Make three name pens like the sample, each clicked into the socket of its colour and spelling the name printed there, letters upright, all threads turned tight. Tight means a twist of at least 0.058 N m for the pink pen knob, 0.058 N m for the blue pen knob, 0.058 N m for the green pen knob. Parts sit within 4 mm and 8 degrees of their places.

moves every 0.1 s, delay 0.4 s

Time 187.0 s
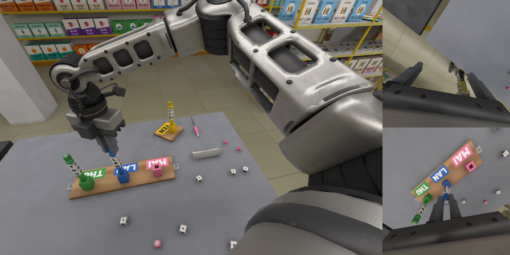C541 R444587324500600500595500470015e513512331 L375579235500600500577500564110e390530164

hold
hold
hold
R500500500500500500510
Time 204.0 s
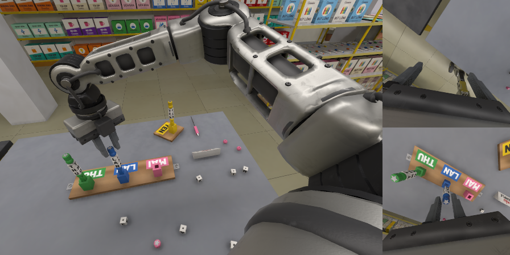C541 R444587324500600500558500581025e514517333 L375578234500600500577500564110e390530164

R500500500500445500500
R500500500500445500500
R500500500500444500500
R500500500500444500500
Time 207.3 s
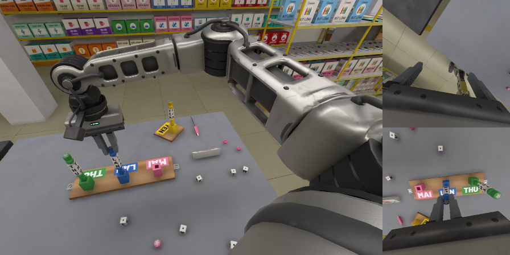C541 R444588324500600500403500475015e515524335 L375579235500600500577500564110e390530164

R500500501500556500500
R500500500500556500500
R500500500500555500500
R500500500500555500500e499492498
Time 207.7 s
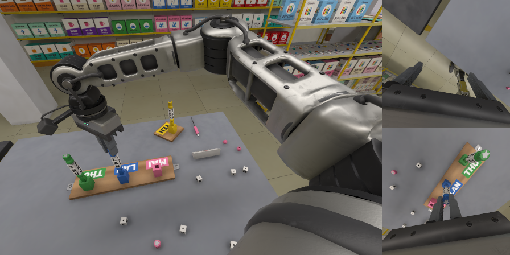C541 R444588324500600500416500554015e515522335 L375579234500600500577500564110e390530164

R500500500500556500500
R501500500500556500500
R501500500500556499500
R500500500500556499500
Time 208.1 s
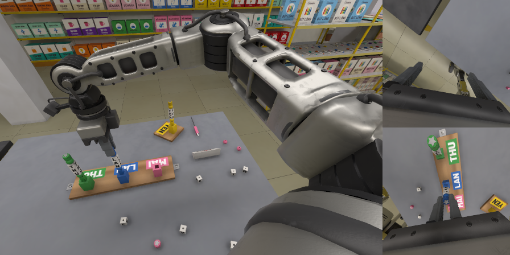C541 R444588324500600499483500598015e515520334 L375579234500600500577500564110e390530164

R500500500500555499500
R501500500500555500500e498491497
R501500500500556500500
R500500500500556499500
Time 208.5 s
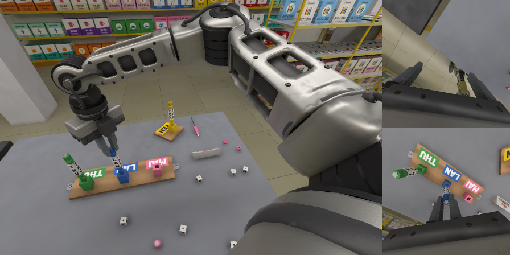C541 R444588324499600500552501585015e515517333 L375579234500600500577500564110e390530164

R500500500500556499500
R500500500500556500500
R500500500500556500500
R500500500500555500500e496490495
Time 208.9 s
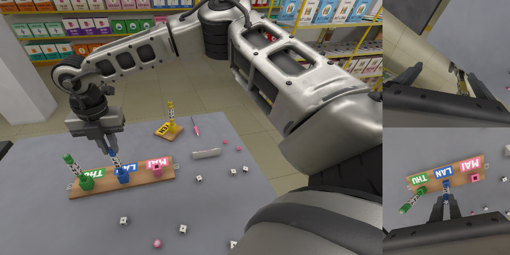C541 R444588324499600500599501510015e514514332 L375579234500600500577500564110e390530164

R500500500500543500500
R500500500500522500500
hold
hold
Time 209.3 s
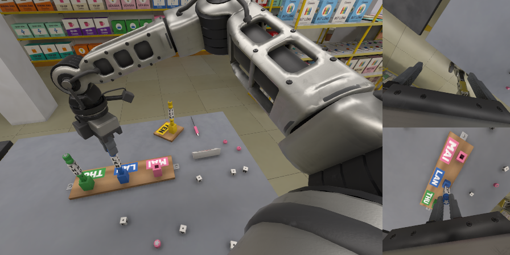C541 R444588324499600500575501434015e513511331 L375578234500600500577500564110e389530164

R500500500499500500510
hold
hold
hold
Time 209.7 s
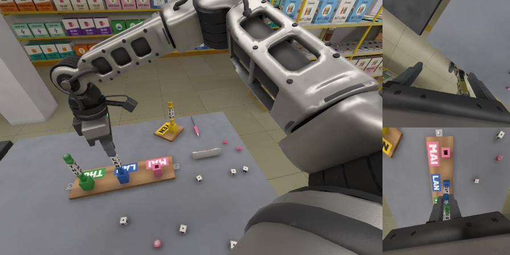C541 R444588324500600501543501410015e513509330 L375578234500600500577500564110e390530164

R500500500500496500500
R500500500501477500500
R500500500501457500500
R500500500500447500500
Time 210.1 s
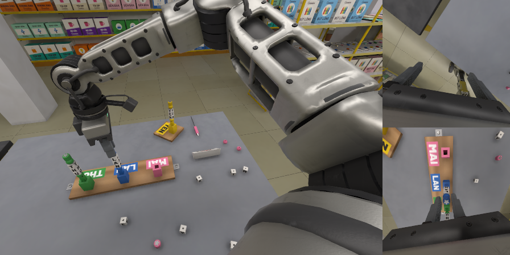C541 R444588324500600500543500410025e513509330 L375578234500600500577500564110e390530164

R500500500500446500500
R500500500500446500500
R500500500500445500500
R500500500500445500500
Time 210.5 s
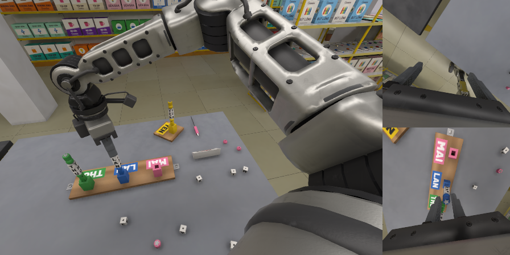C541 R444588324499600500562501422025e513511331 L375578234500600500577500564110e390530164

R500500500500445500500e500504501
R500500500501445500500
R500500500501446500500
R500500500500446500500
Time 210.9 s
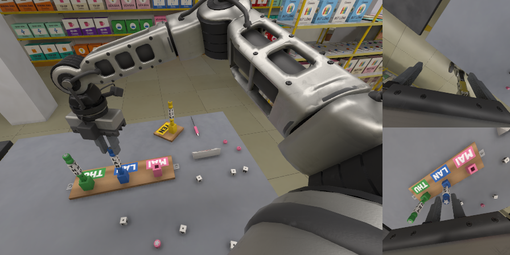C541 R444588324500600500600500490025e514515333 L375578234500600500577500564110e390530164

R500500501500445500500
R500500500500445500500
R500500500500445500500
R500500500500445500500e500503501
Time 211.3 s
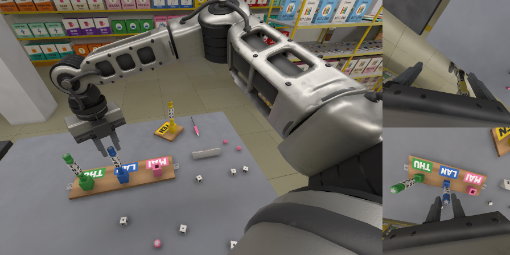C541 R444588324500600500569500573025e514517333 L375578234500600500577500564110e390530164

R500500500500446500500
R500500500500446500500
R500501500500445500500
R500500500500445500500
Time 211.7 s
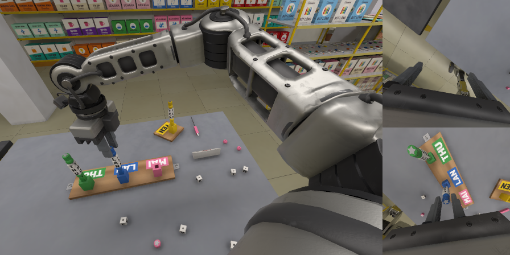C541 R444587324500600500495500600025e515520334 L375578234500600500577500564110e390530164

R500500500500445500500
R500500500500445500500
R500500500500449500500e500501500
R500500500500468500500
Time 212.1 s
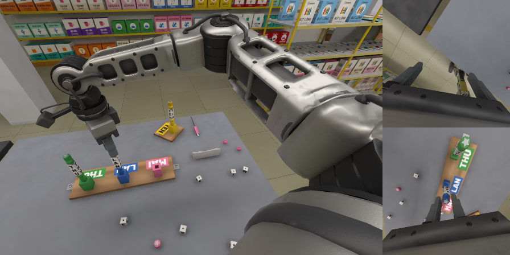C541 R444588324500600500424500565025e515522335 L375579234500600500577500564110e390530164

R500500500500488500500
hold
R500500500
R500500500500501500476
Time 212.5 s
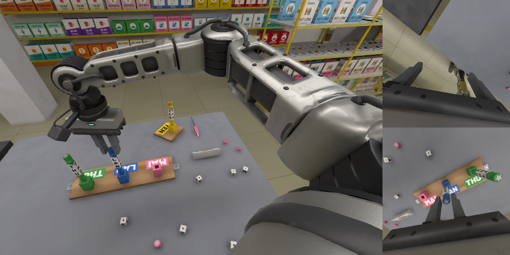C541 R444588324500600500400500492025e515524335 L375579234500600500577500564110e390530164

hold
hold
hold
R500500500500503500500
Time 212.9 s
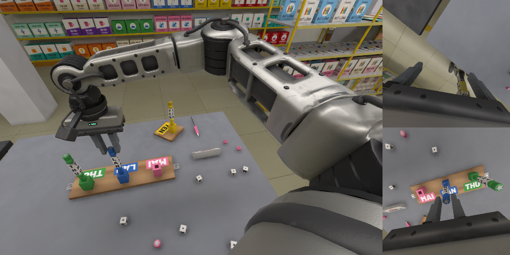C541 R444588324500600500402500482025e515523335 L375578234500600500577500564110e390530164

R500500500500522500500
R500500500500543500500
R500500500500552500500
R500500500500554500500
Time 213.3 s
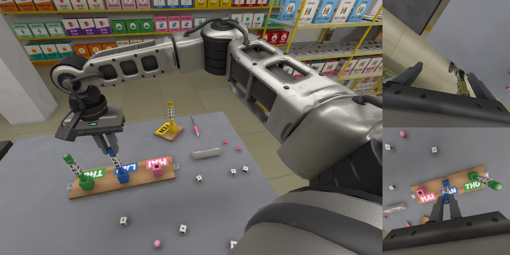C541 R444588324500600500402500483015e515523335 L375578234500600500577500564110e390530164

R500500500500555500500e500494499
R500500500500555500500
R500500500500554500500
R500500500500554500500
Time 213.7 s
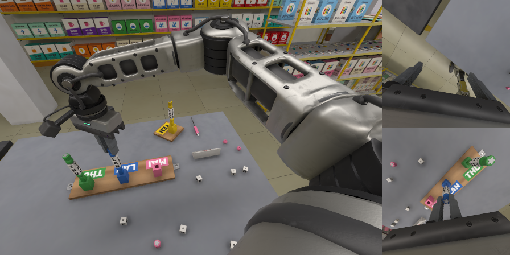C541 R444588324500600500409500542015e515523335 L375578234500600500577500564110e390530164

R500500500500555500500e499492498
R500500500500555500500
R500500500500554500500
R500500500500554500500
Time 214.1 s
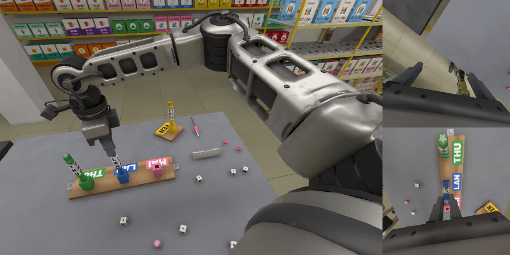C541 R445588324500600500468500595015e515521334 L375579235500600500577500564110e390530164

R500500501500555500500
R499500501500555500500
R500500501500555500500
R500500501500552500500
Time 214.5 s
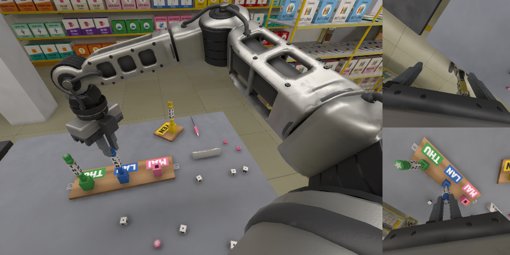C541 R445588324500600500536500593015e515518334 L375579234500600500577500564110e390530164

R500500500500533500500e498492497
R500500500500513500500
hold
hold
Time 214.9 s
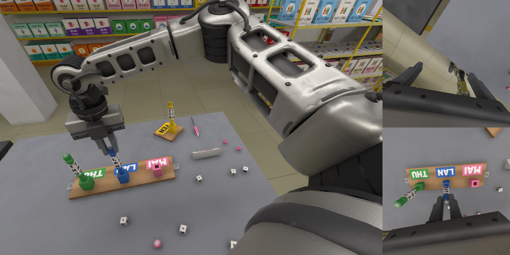C541 R444588324500600500596501530015e514516333 L375578234500600500577500564110e390530164

R500500500500500500513
hold
hold
hold
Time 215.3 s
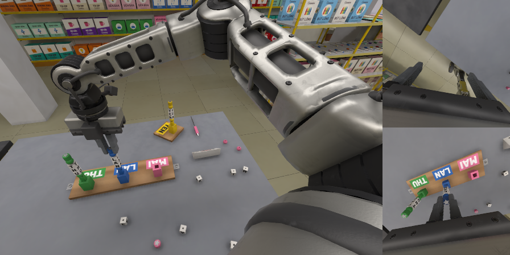C541 R444588324500600500599500510015e514514332 L375578234500600500577500564110e390530164

R500498498
R501490488
R505482481
R518481495500499500500
R532485517499498500500
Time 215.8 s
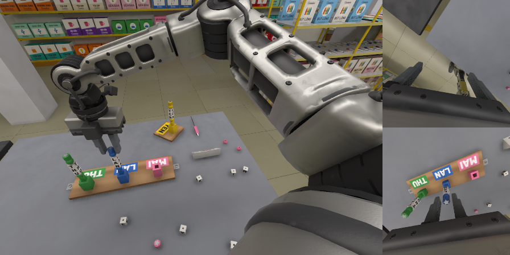C541 R444588324500600500599500510028e514514332 L375578234500600500577500564110e390530164

R541492530498498499500
R544497533498498499500
R544500533
R545500534499498500500
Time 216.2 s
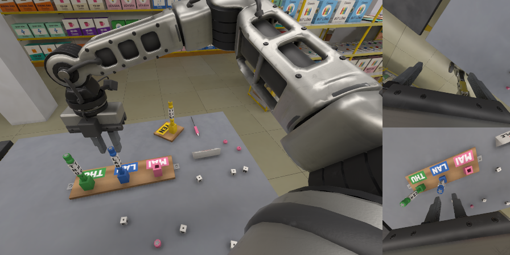C541 R450581321499600500599501511028e517510333 L375579235500600500577500564110e390530164

R545501534499498500500
R544502534499498499500
R541506536499498499500e533508498
R538512538499498499500e525509498
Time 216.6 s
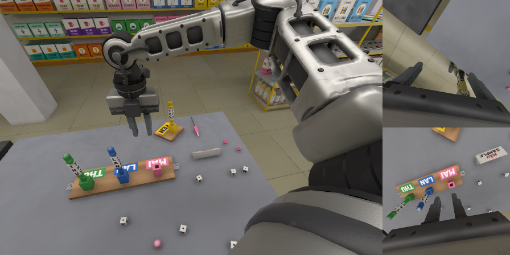C541 R466580334500600498599500513028e537511337 L375578234500600500577500564110e390530164

R532520539499498500500e517511499
R526527540499498500500e506515502
R519532540499498499500
R515536540499498499500
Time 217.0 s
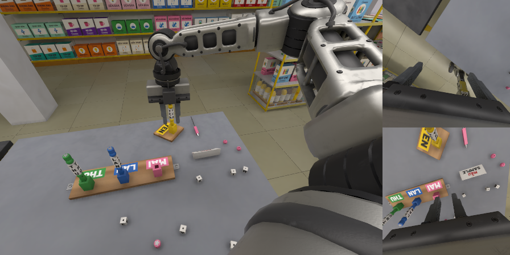C541 R484581349500600496599500517028e554515338 L375578234500600500577500564110e390530164

R512537539499498500500
R511538539500498500500
R511538538500498500500
R510538537
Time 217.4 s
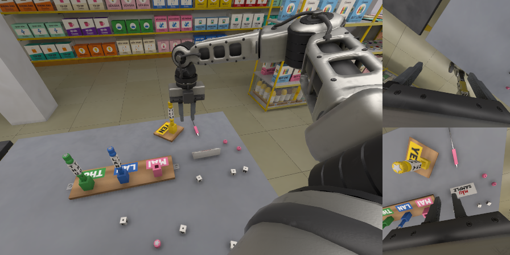C541 R496593368501600493598500520028e558521338 L375578234500600500577500564110e390530164

R508537532500499500500
R505536524500499500500
R502530513500499500500
R499522504
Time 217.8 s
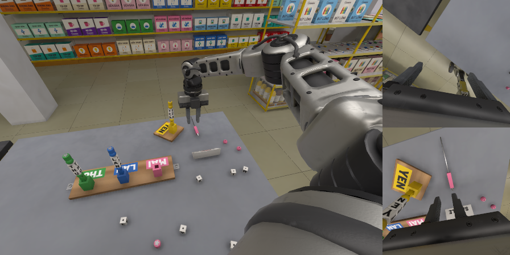C541 R501610385502600492597500522028e550530340 L375578234500600500577500564110e390530164

R499511501
R499503500
hold
R499500500
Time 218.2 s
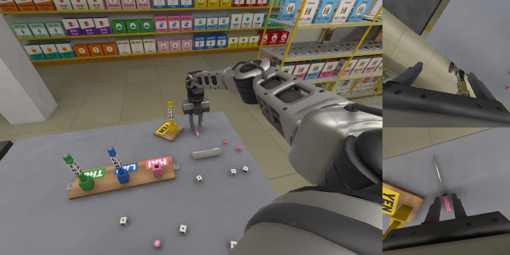C541 R504624393502600491597500524028e537543340 L375578234500600500577500564110e390530164

hold
R500500500500500500473
R500500500
hold
hold
